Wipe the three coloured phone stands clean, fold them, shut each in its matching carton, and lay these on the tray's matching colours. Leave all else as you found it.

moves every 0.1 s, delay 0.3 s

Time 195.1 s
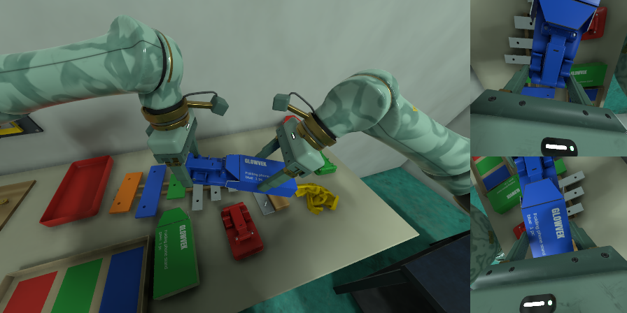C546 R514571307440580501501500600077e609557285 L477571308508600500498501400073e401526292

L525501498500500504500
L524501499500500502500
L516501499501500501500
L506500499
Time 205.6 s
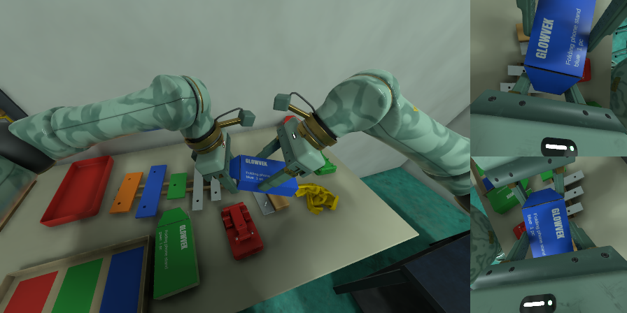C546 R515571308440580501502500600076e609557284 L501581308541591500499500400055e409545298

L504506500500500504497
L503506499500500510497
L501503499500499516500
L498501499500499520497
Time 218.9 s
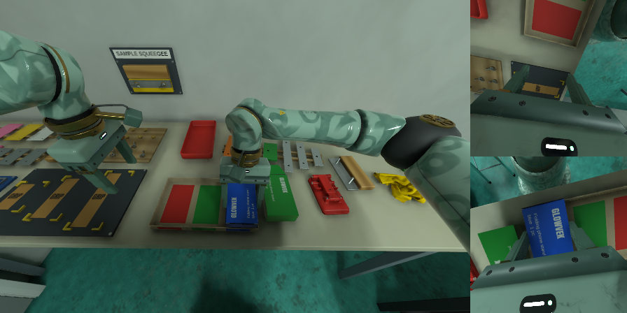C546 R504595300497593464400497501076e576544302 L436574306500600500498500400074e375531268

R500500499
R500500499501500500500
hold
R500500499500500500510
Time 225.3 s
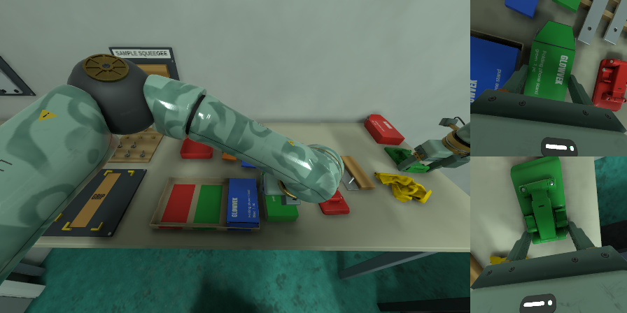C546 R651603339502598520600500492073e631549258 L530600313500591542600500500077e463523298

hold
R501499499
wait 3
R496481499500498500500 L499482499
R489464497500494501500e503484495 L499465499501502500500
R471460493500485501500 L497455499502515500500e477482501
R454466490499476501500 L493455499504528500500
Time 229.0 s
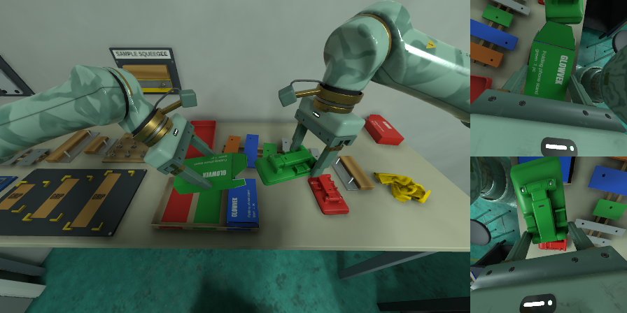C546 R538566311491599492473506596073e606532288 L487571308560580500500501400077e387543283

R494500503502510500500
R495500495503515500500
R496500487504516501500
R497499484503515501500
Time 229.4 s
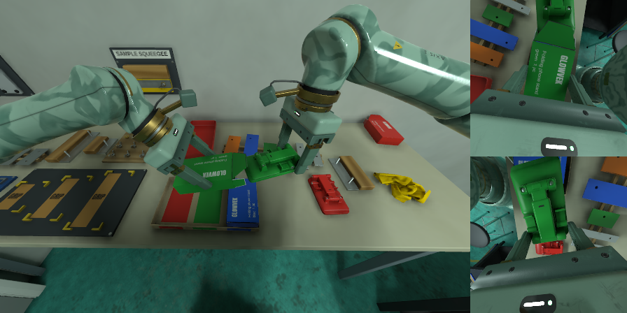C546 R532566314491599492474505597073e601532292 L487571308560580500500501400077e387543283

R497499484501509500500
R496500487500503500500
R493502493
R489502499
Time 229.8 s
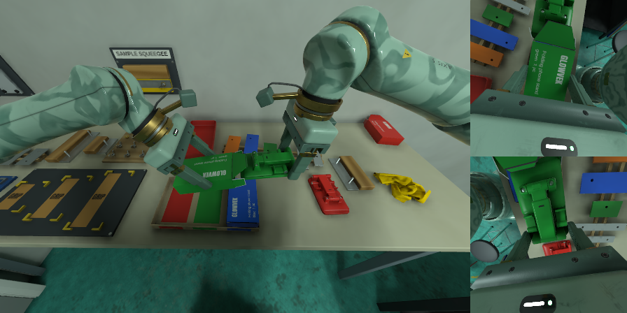C546 R530567310490599500497500600073e602535292 L487571308560580500500501400077e387543283

R487503501
R486503500500500499500
R484503500500500498500
R480502500500500497500
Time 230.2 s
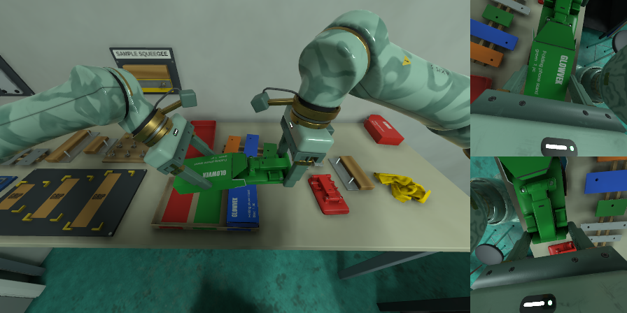C546 R527568307490600500500500600073e599536293 L487571308560580500500501400077e387543283

R477502500500500496500
R477501500501500496500
R478501500501501497500
R480501499 L501499499
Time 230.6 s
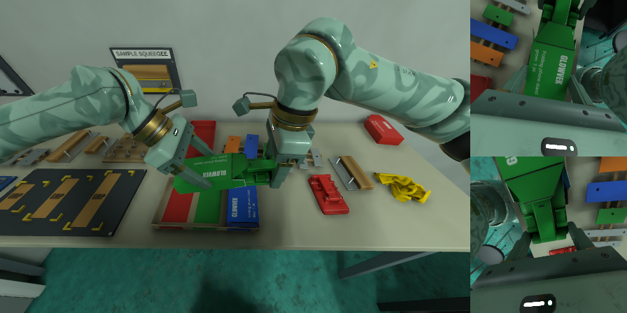C546 R520569307493600500500500600073e592535297 L487571308560580501500501400077e387543283

R488500499
R496499500500500500500
hold
hold
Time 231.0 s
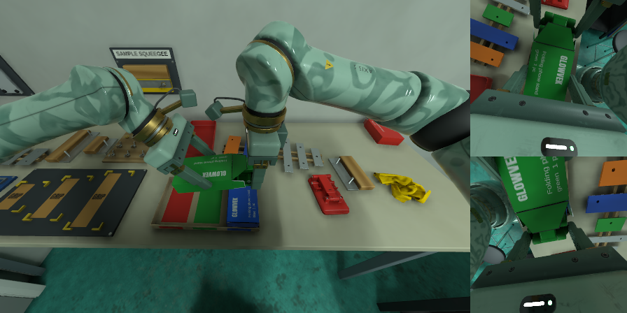C546 R510570307499600500500500600073e581533301 L487571308560580500499501400077e387543284

R500500499501501500514 L500500499500500500490
hold
R500499500500500500500 L500499499
hold
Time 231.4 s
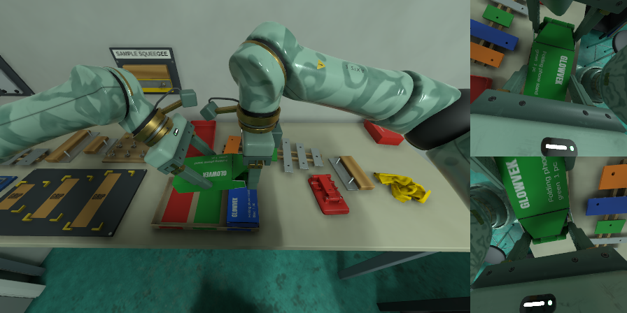C546 R509570307499600500500500600073e580533301 L487571308560580500500501400077e387543284

R502499499500500501500
R509499499500500508500
R517499499500500517500
R521499498500501525500
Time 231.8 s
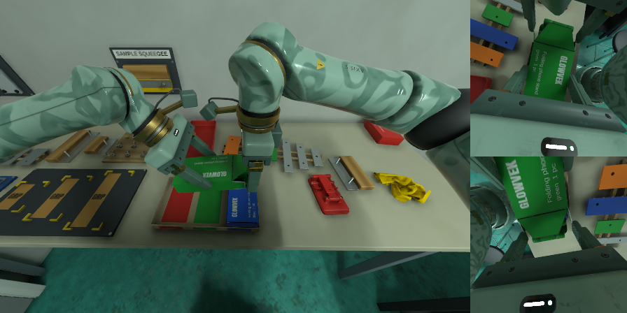C546 R509570308499600500500500600087e580533301 L487571308560580500500501400075e387543284

R519498498500501529460
R510499499500500529460
R501499499500500528460
R489500499500500521467
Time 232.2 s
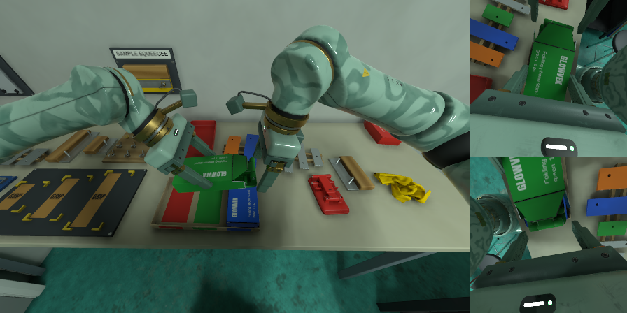C546 R515570307476597501500499600087e594544296 L487571308560580500500501400075e387543283

R481502499500500513500
R477503500500500506500
R478503500500500502500
R485502499
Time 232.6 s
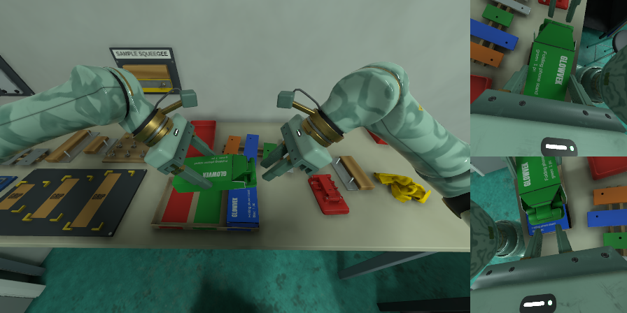C546 R516570307441581501500499600014e607562285 L487571308560580500500501400075e387543284

R494501498
R503504499
R508508499
R504510499
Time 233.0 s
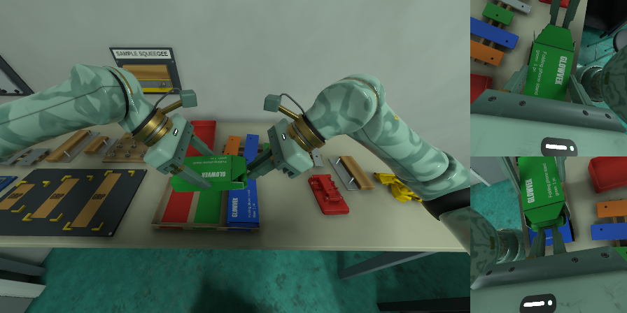C546 R508571308437577501501500600014e602566287 L486571308559580500500501400075e387543284

R498508499
R493504499
R491501500
R490499500
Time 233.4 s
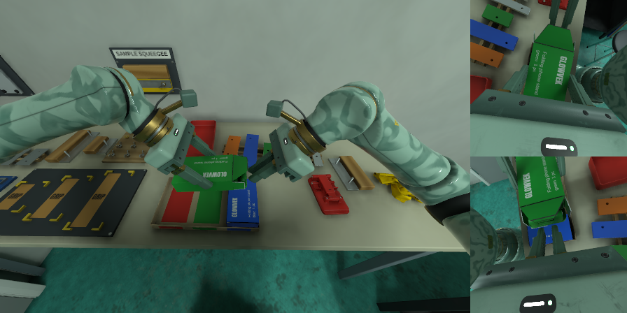C546 R510574307436577501501500600014e604567285 L487571308560580500500501400075e387543284

R489498499
R487498499
R487499499500500502500
R494496499500500506500
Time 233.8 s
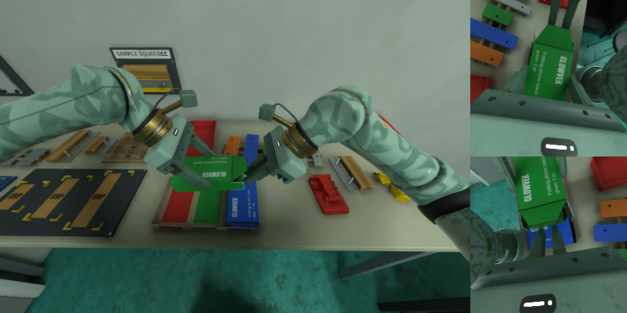C546 R507575308437577501501500600014e601568286 L486571308560580500500501400075e387543284

R503492499500500510500
R503491499501500512500
R497494500501500512500
R486498500500500509500
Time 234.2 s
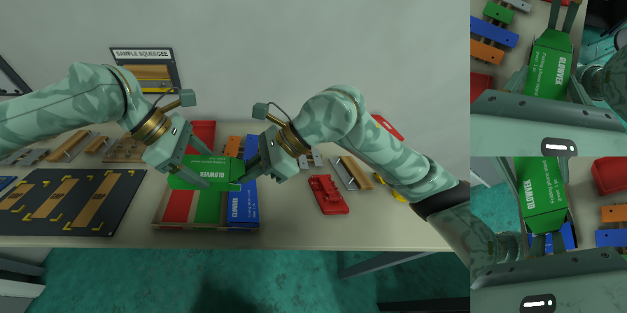C546 R504574307435576500501500600014e600569287 L486571308559581501500501400076e387542283

R480502499
R483502499500500502500
R492503498500500499500
R506501498500500492500
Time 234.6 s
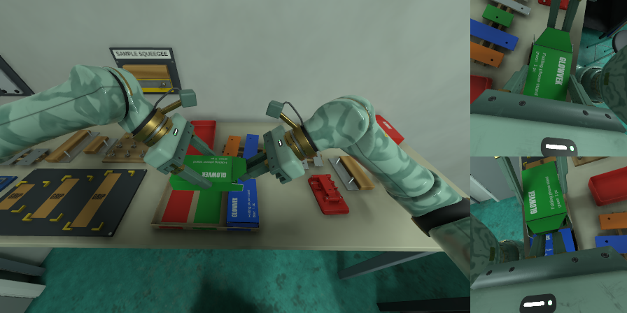C546 R503572308424565501501500600014e601575283 L486571308560580500500501400075e387543283

R519499498499499484500
R528497499499499477500
R530494499500500472540
R521495499500500467540
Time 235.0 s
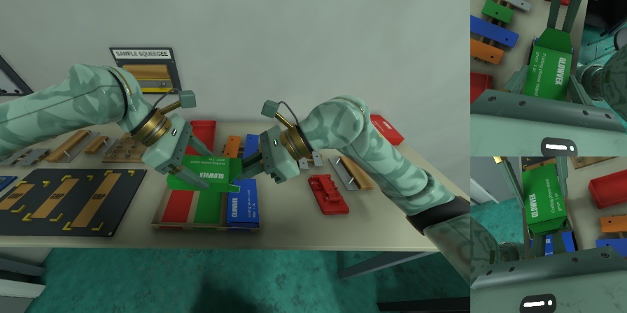C546 R502571308425567501501499600014e600574284 L486571308559581501500501400075e387542283

R509497500500500465540
R498497500500500466540
R492496500500500469538
R488496500500500474500
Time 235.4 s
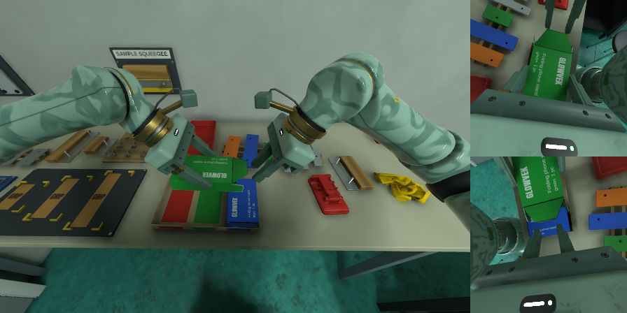C546 R512570307457590500500500600047e599553292 L487571308560580500500501400075e387543284

R486496500500500480500
R490497500501500489500
hold
R501499499500500500500
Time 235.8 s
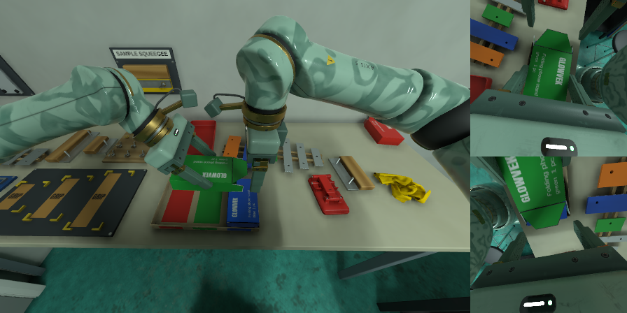C546 R510569307501600500501500600094e579531301 L487571308560580500500501400075e387543284

hold
R501500499500500502503 L499499499500500499500
R507500499500500511500 L499499500500500495500
R513500499500500521500 L500499500500500491500
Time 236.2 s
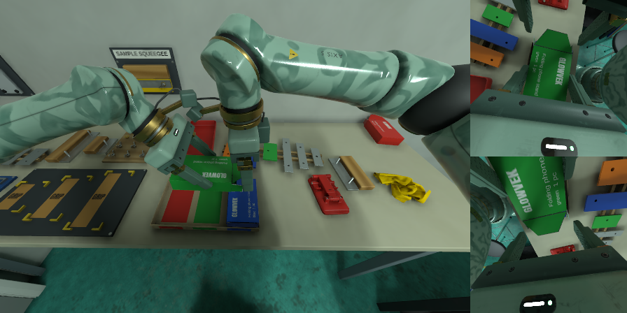C546 R507568308511599500501500600094e572526301 L487571308560580500500501400075e387543284

R515501499500500530500 L501499499500500490500
R511501499501500535460 L500499499499500489500
R503501498500500534460 L499499499499500489500
R494501499500500531460 L499499499500500490500
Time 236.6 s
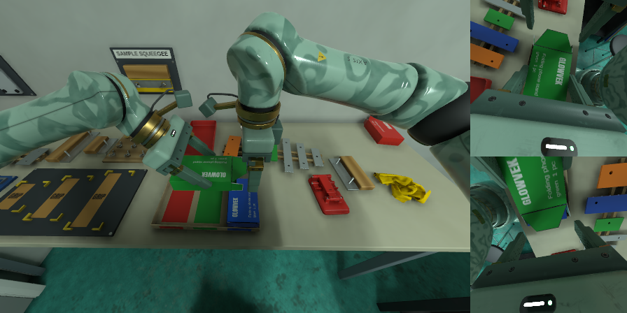C546 R510568307495600500501500600097e582533300 L487571308566575500500501400075e385546281

R486503500500500525460 L499499499500500494500
R481504499500500520465
R479504499500500515500
R481504499500500510500
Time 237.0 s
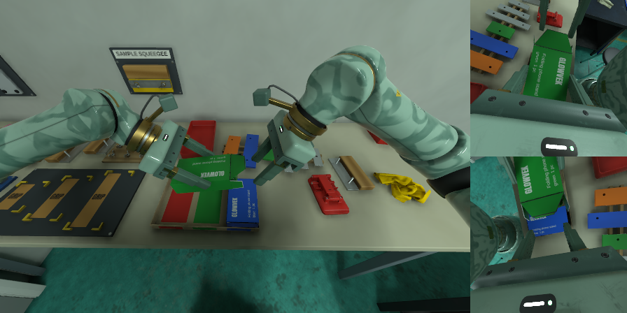C546 R512569307448586501500500600049e601557290 L486571308577564500500500400075e381552276

R484503499500500505500
R486503499500500502500
R486503499
R487503499500500501500
